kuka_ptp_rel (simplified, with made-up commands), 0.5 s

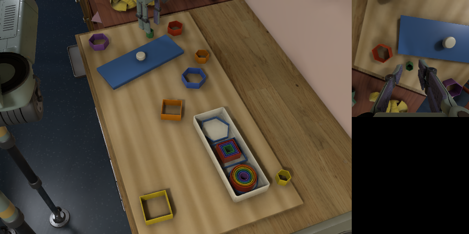R joints -81 107 73 99 70 103 43, 644 228 987, 0 0 -100, -91 -42 0, 38. Torso joints 605. Base. Camera 402 -672 1727, 21 56 -80, 94 -34 1

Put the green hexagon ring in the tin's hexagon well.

PTP_REL {A1 -0.74, A2 -0.82, A3 0.59, A4 -0.05, A5 0.59, A6 -0.55, A7 0.10}
